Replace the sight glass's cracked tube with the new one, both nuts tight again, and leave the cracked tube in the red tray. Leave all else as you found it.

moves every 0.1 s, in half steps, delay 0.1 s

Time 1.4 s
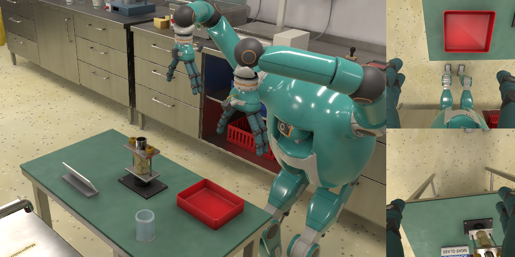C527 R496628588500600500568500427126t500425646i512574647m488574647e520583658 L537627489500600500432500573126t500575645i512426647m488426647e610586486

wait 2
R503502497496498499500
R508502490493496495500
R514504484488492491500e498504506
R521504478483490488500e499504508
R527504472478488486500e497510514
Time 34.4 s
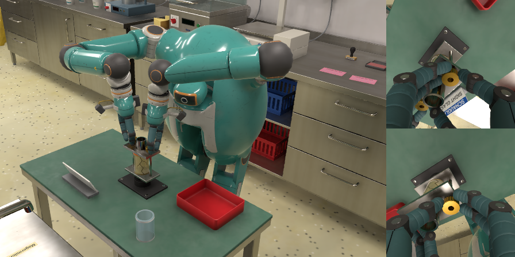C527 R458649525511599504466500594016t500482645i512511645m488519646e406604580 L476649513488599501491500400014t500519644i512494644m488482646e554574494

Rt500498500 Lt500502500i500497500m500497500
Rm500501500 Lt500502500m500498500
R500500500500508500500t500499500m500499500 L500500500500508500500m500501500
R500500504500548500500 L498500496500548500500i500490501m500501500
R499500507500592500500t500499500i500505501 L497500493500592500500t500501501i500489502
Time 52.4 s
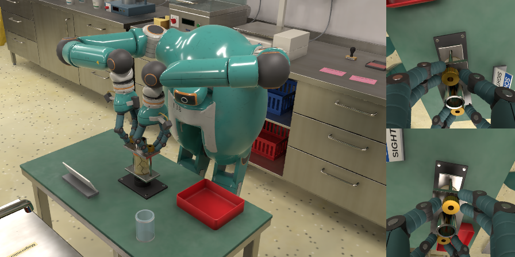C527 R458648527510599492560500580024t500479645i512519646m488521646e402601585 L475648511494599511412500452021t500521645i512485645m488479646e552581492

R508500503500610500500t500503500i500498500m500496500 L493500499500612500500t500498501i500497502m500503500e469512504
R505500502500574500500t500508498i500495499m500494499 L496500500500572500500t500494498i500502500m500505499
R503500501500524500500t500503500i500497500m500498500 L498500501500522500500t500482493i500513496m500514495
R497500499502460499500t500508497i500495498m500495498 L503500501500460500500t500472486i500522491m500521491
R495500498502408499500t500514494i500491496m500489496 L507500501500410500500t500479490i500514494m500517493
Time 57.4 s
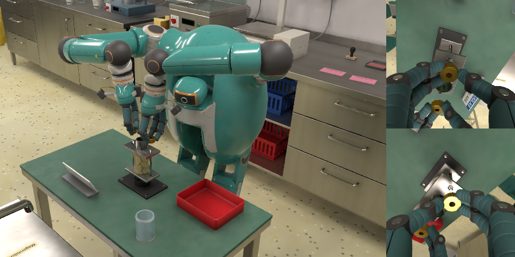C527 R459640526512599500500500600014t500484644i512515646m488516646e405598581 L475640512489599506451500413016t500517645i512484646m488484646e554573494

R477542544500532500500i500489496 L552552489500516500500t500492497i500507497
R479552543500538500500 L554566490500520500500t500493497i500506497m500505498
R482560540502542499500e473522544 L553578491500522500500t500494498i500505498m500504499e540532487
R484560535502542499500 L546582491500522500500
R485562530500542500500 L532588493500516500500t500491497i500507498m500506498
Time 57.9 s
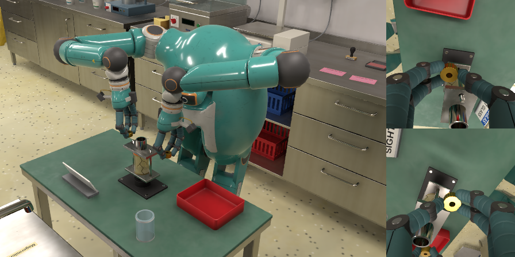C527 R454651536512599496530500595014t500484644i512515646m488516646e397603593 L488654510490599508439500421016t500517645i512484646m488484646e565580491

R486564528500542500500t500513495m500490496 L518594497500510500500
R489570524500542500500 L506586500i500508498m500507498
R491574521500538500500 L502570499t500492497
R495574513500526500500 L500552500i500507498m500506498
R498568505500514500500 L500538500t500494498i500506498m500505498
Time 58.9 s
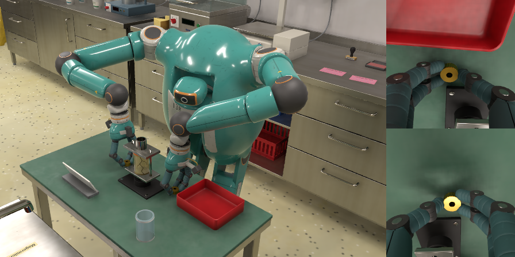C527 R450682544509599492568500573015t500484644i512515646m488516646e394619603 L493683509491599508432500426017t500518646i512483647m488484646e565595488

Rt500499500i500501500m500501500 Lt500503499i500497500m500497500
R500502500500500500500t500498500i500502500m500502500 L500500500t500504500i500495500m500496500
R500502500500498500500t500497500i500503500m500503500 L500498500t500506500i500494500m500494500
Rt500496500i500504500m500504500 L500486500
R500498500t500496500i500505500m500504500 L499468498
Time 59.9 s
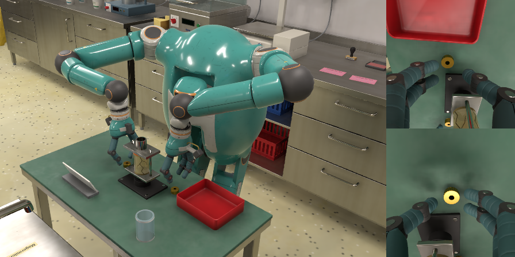C527 R450677544509599492568500573037t500473646i512527647m488527647e393617602 L494667506493600506432500427033t500525646i512476647m488476647e568586489

R514408477504500505500m500501500 L514410466492500492500e512448514
R521410467505500507500 L514426470495500493500
R527416461507500506500e533446439 L511446480
R531422450507500506500 L506470489499500498500
R535428444505500507500 L500490496
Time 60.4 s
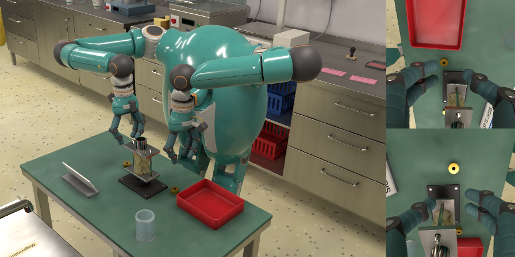C527 R455654537505600496568500573040t500471645i512528647m488528647e398603591 L498646498499600501432500427033t500525646i512476647m488476647e572575492

R540438440504500505500
R541444437503500503500
R537458443502500504500
R528472458502500504500
R514486477
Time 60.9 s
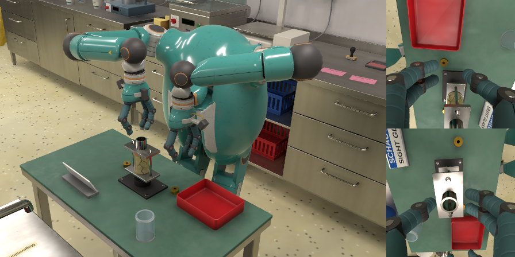C527 R465637522501600500568500573040t500471645i512528647m488528647e412593574 L498645498500600501432500427033t500525646i512476647m488476647e572574493

hold
hold
R500500500
R502504499t500501500i500499500m500499500
R502524499
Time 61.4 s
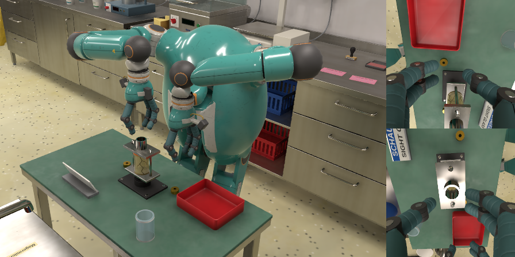C527 R466636519500600500568500573040t500471645i512528647m488528647e416592571 L498645498500600501432500427033t500525646i512476647m488476647e572574493

R501544502
R501550502 L500500500
R500544500t500504500i500496500m500496500
R500534500t500505500i500495500m500495500
R500522500t500505500i500495500m500495500
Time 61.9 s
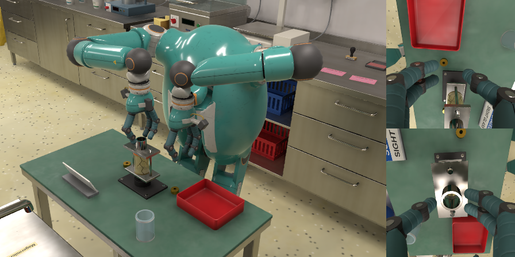C527 R467645519500600500568500573037t500472645i512526647m488526647e415597571 L498645498500600501432500427033t500525646i512476647m488476647e572574493

R502510499t500505500i500495500m500495500
R500504500499502498500t500505500i500495500m500495500
Rt500505499i500496499m500496499
R500500500500500500500t500512496i500491497m500492497
Rt500518492i500486495m500487495
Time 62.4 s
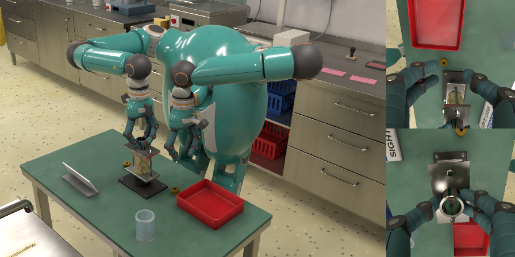C527 R467648519501600500569500572025t500478646i512521647m488520647e414599571 L498645498500600501432500427033t500525646i512476647m488476647e572574493

Rt500518492i500486495m500487495
R500498500t500519492i500485494m500486495
R500484500
R498466501t500518493i500485495e501474502 L497500503t500504500i500496500m500496500
R495448504 L478500516t500512500i500488500m500488500
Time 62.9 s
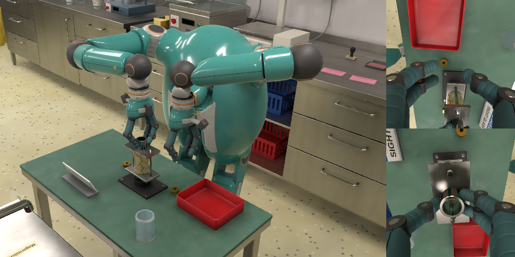C527 R467648519500600500569500573023t500480645i512520646m488519646e415599571 L498645498500600501432500427033t500525646i512476647m488476647e572575493

R488438514 L455500532t500513500i500488500m500487500
R468450537 L429502547t500509500
R445468560 L414504558
R434488575 L408504565
R431498579 L410502564498500501500
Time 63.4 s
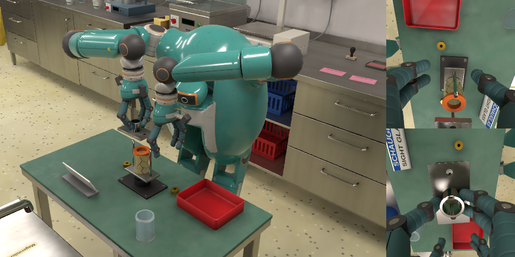C527 R460636526500600500569500573023t500480645i512520646m488519646e408592578 L484645507500600501432501427058t500538646i512464647m488463647e557575493

R432506581e439502588 L425500553
R431510579e446502594 L445502538e438496522
R433512578e452504598 L470502521
R436512575e461502599
R448512563
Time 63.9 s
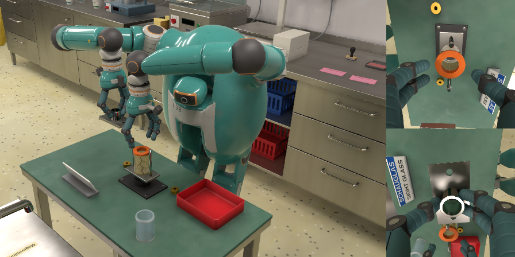C527 R442638547500600499569500573023t500480645i512520646m488519646e393593602 L467646519500600500432500427058t500538646i512463647m488463647e538574498

R461510547
R478506525
R492500508
hold
hold
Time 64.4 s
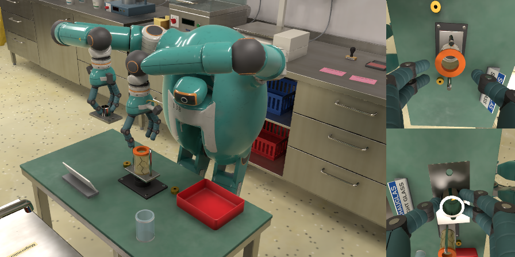C527 R433640558500600500569500573023t500480645i512520646m488519646e389594617 L467646519500600500432500427058t500538646i512463647m488463647e538574498

hold
L500518500m500501500
L500538500
L501552502
L501552502
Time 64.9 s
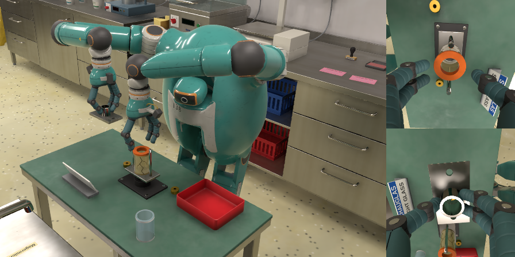C527 R433640558500600500569500573023t500480645i512520646m488519646e389594617 L467650519500600500432500427058t500538646i512463647m488463647e537576498

L503544501
L500532500t500496500i500504500m500504500
L500522500t500495500i500505500m500505500
L500516500t500495500i500505500m500505500
L500508500t500495500i500506500m500505500
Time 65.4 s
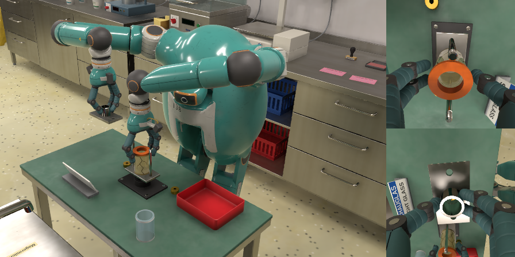C527 R433640558500600500569500573023t500480645i512520646m488519646e389594617 L467660519500600500432500427053t500536646i512466647m488466647e536582497

L500504500500502500500t500495500i500505500m500505500
Lt500497500i500502500m500502500
Lt500493498i500506498m500505499
Lt500487497i500510498m500509498
Lt500484495i500512497m500512497
L500496500t500485496
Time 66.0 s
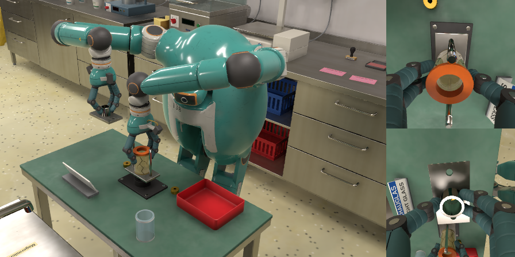C527 R433640558500600500569500573023t500480645i512520646m488519646e389594617 L467661519500600500431500427042t500530645i512471647m488471646e535582497

L500484500t500484496i500513497m500512497
L500466500t500485496
L500438500
L500416500
L500402500
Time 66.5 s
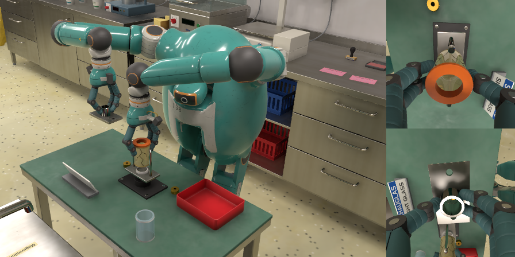C527 R433640558500600500569500573023t500480645i512520646m488519646e389594617 L467652519500600500431500427041t500529645i512471646m488471646e537579497

L504402498
L514418492
L530446483
L556482472e557486487
L575512462e577498481
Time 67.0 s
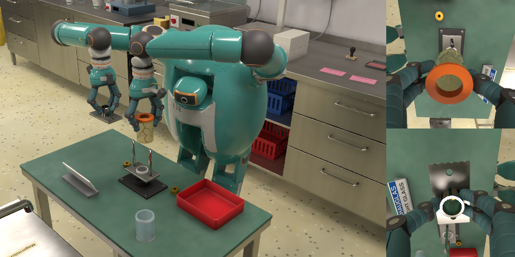C527 R433640558500600500569500573023t500480645i512520646m488519646e389594617 L471632517500600500431500427041t500529645i512471646m488471646e543569499

L584534458
L584544458
L583554459
L580556458
L579558460499498498500
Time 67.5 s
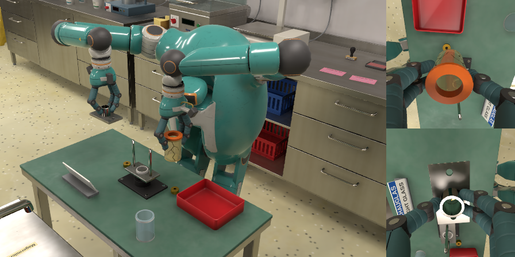C527 R433640558500600500569500573023t500480645i512520646m488519646e389594617 L493642506499600500431500427041t500529645i512471646m488471646e564572493

L578558463
L575560462
L571560464e567522504
L559550471e552516506
Ri500484494m500486496 L545536479e539514505
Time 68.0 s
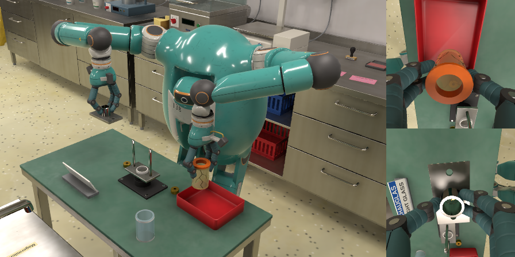C527 R433640558500600500569500573023t500480645i512520646m488519646e389594617 L513658495500600500432500427041t500529645i512471646m488471646e584580493

L525520487500500500500e521508504
hold
hold
hold
L501522497
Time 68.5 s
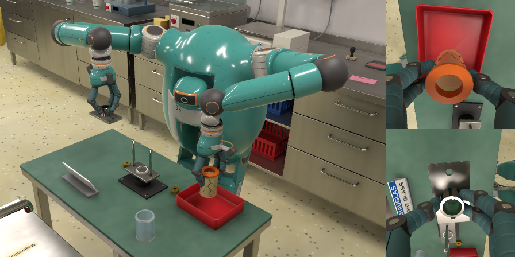C527 R433640558500600500569500573023t500480645i512520646m488519647e389594617 L518662493500600500432500427041t500529645i512471646m488471646e589582494

L503542497
L503548497
L501538497
L502528499
L500520500t500489497i500510498m500509498
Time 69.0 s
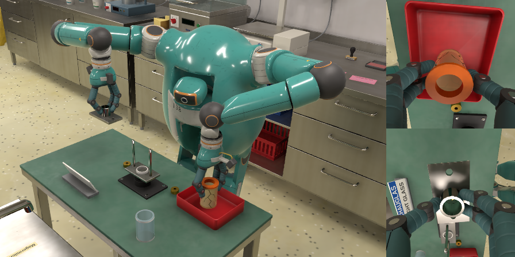C527 R433640558500600500569500573023t500480645i512520646m488519647e389594617 L518672492500600500432500427041t500529645i512471646m488471646e588586492

L500510500t500496499i500503499m500503499
Lt500501500i500499500m500499500
Lt500502500i500498500m500498500
Lt500503500i500497500m500497500
Lt500504500i500496500m500496500
Lt500510500i500490500m500491500
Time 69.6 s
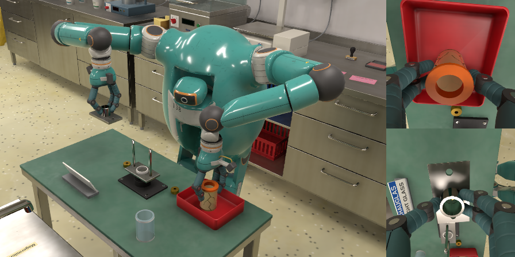C527 R433640558500600500569500573023t500480645i512520646m488519647e389594617 L518674492500600500432500427047t500532645i512469646m488469646e588587492

hold
L500498500t500503500i500497500m500497500
L500486500t500501500i500498500m500498500
L500474500
L500470500i500499500
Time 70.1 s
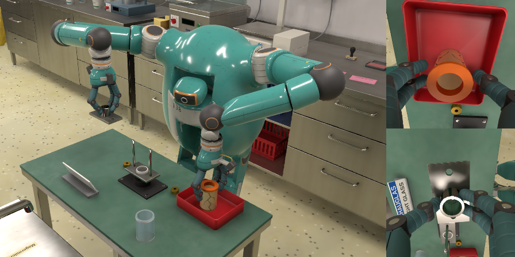C527 R433640558500600500569500573023t500480645i512520646m488519647e389594617 L518672492500600500432500427062t500540645i512461647m488462646e588587492

L500472500
L500482500
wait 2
Lt500496500i500504500m500504500
Lt500495500i500505500m500505500
Lt500495500i500505500
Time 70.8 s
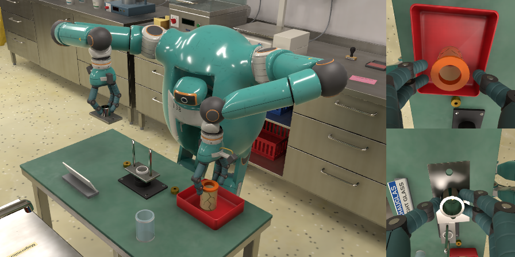C527 R433640558500600500569500573023t500480645i512520646m488519647e389594617 L518667492500600500432500427062t500540645i512461647m488461646e589585493

Lt500495500i500505500m500505500
Lt500495500i500505500m500505500
Lt500499500i500501500m500501500
Lt500496500i500503500m500503500
L500496500t500492498i500506499m500506499
L500484500t500489498i500508499m500508499
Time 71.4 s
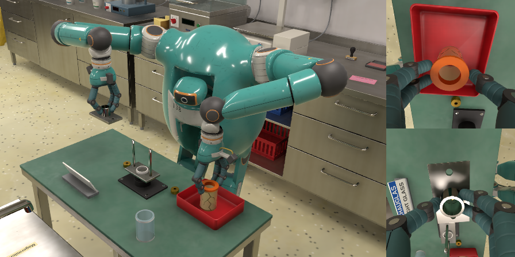C527 R433640558500600500569500573023t500480645i512520646m488519647e389594617 L518667493500600500432500427049t500533645i512467647m488467646e589585493

L499470498
L486460488t500489497i500509498m500509498
L468454476e476478499
L447462461
L428472448t500489498
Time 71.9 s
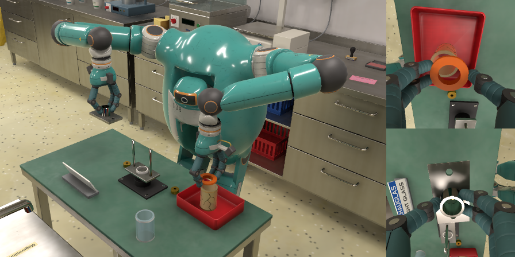C527 R433640558500600500569500573023t500480645i512520646m488519647e389594617 L515659490500600500432500427047t500532645i512468647m488468646e587581493

L420486443
L419490441
L418496439
L418498439
L421502440
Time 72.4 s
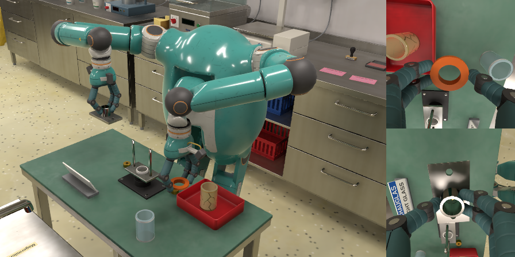C527 R433640558500600500569500573023t500480645i512520646m488519647e389594617 L494655475500600501432501427047t500532645i512468646m488468646e566583490

L423502441
L436504451
L452504464
L474502480
hold
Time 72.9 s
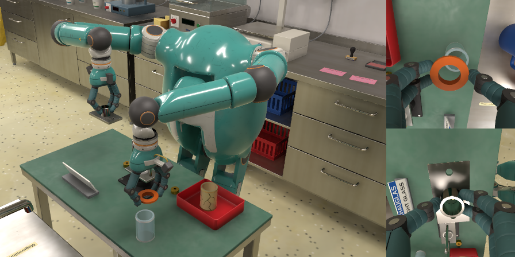C527 R433640558500600500569500573023t500480645i512520646m488519647e389594617 L476655462500600501432501427047t500532645i512468646m488468646e544590492

hold
L502500499
L501504497
L501524497
L501544497
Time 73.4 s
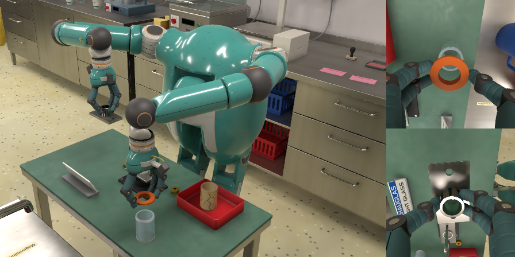C527 R433640558500600500569500573023t500480645i512520646m488519647e389594617 L475656461500600500432500427047t500532645i512468646m488468646e542590492

Rm500485494 L503548497
L500538496
L499528498
L500520500
L503516501
